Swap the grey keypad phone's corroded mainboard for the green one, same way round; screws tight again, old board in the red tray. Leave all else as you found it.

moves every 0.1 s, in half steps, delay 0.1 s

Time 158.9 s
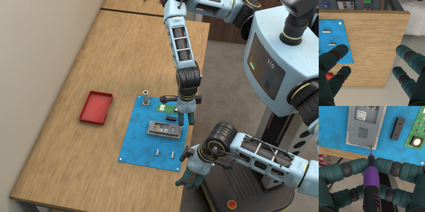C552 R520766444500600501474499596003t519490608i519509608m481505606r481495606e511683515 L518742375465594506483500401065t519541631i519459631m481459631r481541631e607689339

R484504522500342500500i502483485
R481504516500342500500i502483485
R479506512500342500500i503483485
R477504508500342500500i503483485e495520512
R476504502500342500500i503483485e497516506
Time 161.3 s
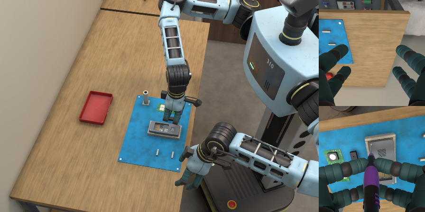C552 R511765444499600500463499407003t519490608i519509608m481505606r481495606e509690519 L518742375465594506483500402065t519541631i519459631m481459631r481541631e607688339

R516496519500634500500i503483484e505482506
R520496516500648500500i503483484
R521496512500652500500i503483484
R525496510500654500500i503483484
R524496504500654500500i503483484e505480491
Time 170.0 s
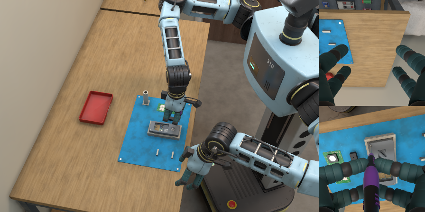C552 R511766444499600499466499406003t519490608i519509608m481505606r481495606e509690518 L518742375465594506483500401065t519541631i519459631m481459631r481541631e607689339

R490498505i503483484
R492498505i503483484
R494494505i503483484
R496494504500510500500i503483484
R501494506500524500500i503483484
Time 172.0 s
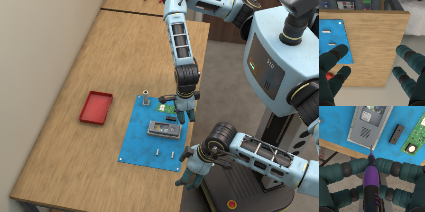C552 R519763443501600501500499600003t519490608i519509608m481505606r481495606e513679513 L518742375465594506483500401065t519541631i519459631m481459631r481541631e607689339

R496500480500654500500i503483484e513476469
R492498481500654500500i503483484e514476473
R486500483500654500500i503483484
R483498487500654502500i503483484
R481500492500654502500i503483484
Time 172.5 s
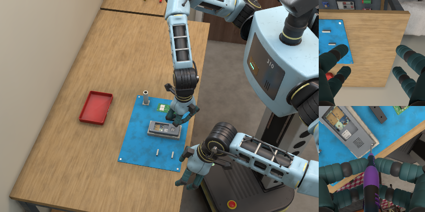C552 R518763438501600500588499548003t519490608i519509608m481505606r481495606e516674507 L518742375465594506483500401065t519541631i519459631m481459631r481541631e607688339

R480498498500654502500i503483484
R478498504500654500500i503483484
R479498510500654500500i503483484e525466484
R481498514500654500500i503483484
R483498518500654502500i503483484
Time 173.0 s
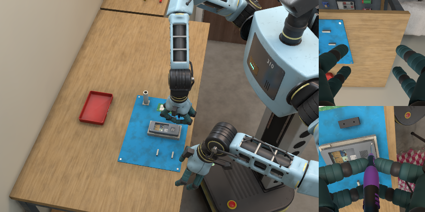C552 R513763439500600499584499446003t519490608i519509608m481505606r481495606e520667504 L518742375465594506483500401065t519541631i519459631m481459631r481541631e607689339

R486498519500654502500i503483484
R490498519500620500500i503483484
R495498512500574500500i503483484
Ri503483484
R500500504i503483484
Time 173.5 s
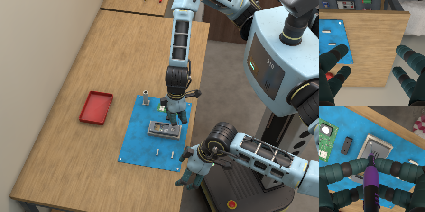C552 R511763441499600499525499403003t519490608i519509608m481505606r481495606e525662502 L518742375465594506483500401065t519541631i519459631m481459631r481541631e607689339

Ri503483484
Ri503483484
R502500502500500500500i503483484
R502504504i503483484
R502508504i503483484
R502510504i503483484
R502510504i503483484
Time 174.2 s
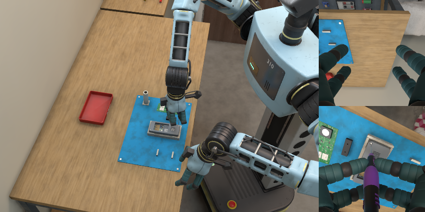C552 R511764441499600499524500403003t519490608i519509608m481505606r481495606e525662501 L518742375465594506483500401065t519541631i519459631m481459631r481541631e607689339

R502508502i503483484
R502506502i503483484
R502506502i503483484
R502506502i503483484
R502506504i503483484
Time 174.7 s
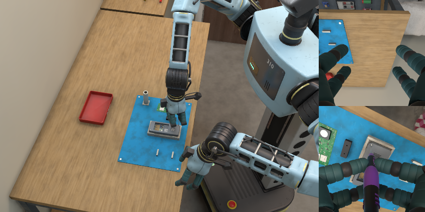C552 R511766441499600499524500403003t519490608i519509608m481505606r481495606e525663500 L518742375465594506483500401065t519541631i519459631m481459631r481541631e607689339

Ri503483485
Ri503483485
R500504502i503483485
Ri503483485
Ri503483485
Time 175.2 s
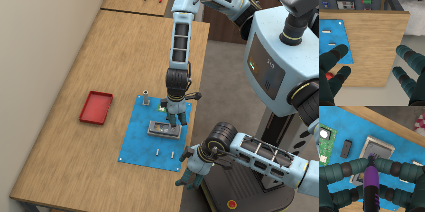C552 R511766441499600499524500403003t519490608i519509608m481505606r481495606e524663500 L518742375465594506483500401065t519541631i519459631m481459631r481541631e607689339

R504504498500468500500i503483485
R507504491498422500500i503483485
R513504487498380500500i503483485
R515504487498358500500i503483485
R519504488498350500500i503483485
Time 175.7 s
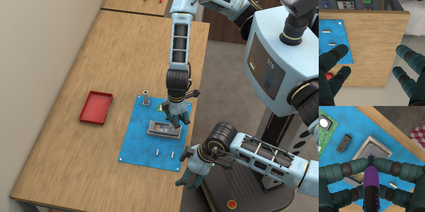C552 R512766440500600499561499421003t519490608i519509608m481505606r481495606e521667502 L518742375465594506483500401065t519541631i519459631m481459631r481541631e607689339

R521504492498348502500i503483485
R524504498498346502500i503483485
R524504502498346502500i503483485
R525504506500346500500i503483485
R523504510500346500500i503483485
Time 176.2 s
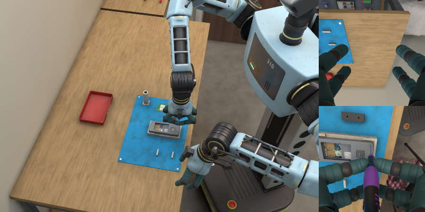C552 R517766438501600499599500514003t519490608i519509608m481505606r481495606e516673506 L518742375465594506483500402065t519541631i519459631m481459631r481541631e607689339

R520504516500346500500i503483485
R518504520498346500500i503483485e486522523
R514504523498348498500i503483485
R510504525500348498500i503483485
R504504526500348500500i503483485
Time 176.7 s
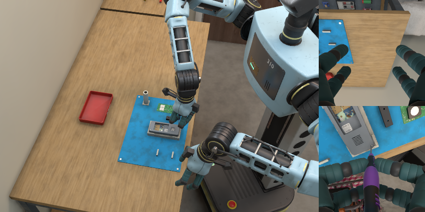C552 R520766441501600500537500593003t519490608i519509608m481505606r481495606e514678510 L518742375465594506483500402065t519541631i519459631m481459631r481541631e607688339

R499504528500346500500i503483485
R494504527500346500500i503483485e489524529
R490504525500348498500i503483485e490522527
R492504519500380498500i503483485
R493504513500426498500i503483485
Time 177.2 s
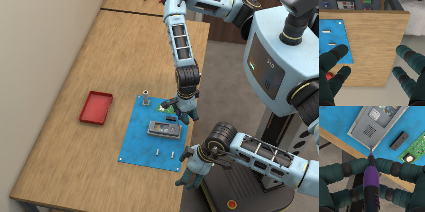C552 R519766445500600501438499578003t519490608i519509608m481505606r481495606e511682516 L518742375465594506483500402065t519541631i519459631m481459631r481541631e607688339

Ri503483485
Ri503483485
R502504504i503483485
Ri503483485
Ri503483485
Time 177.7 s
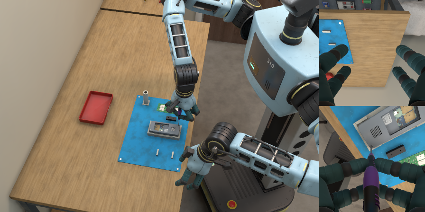C552 R519766446500600500422500563003t519490608i519509608m481505606r481495606e511682517 L518742375465594506483500401065t519541631i519459631m481459631r481541631e607688339

Ri503483485
Ri503483485
R502500504i503483485
R500498504i503483485
R498498504i503483485
R494498503i503483485
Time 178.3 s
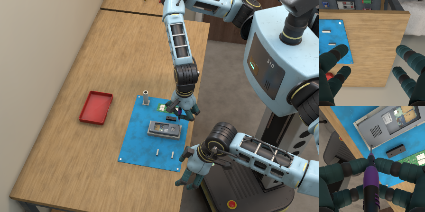C552 R519766446500600501422500563003t519490608i519509608m481505606r481495606e511682517 L518742375465594506483500401065t519541631i519459631m481459631r481541631e607688339

R492498503i503483484
R492498505i503483484
R492496505i503483484
R496494504500504502500i503483484
R500494500500516502500i503483484
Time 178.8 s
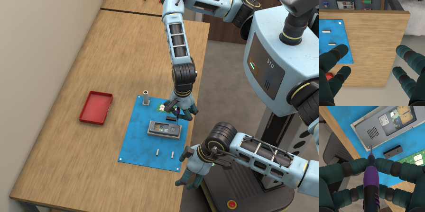C552 R517765447500600501422500563003t519490608i519509608m481505606r481495606e511682518 L518742375465594506483500402065t519541631i519459631m481459631r481541631e607688339

R506494497500542500500i503483484
R511496491500580500500i503483484
R513494487500616500500i503483484e508482477
R512494481500636500500i503483484e511474471
R510494479500644500500i503483484
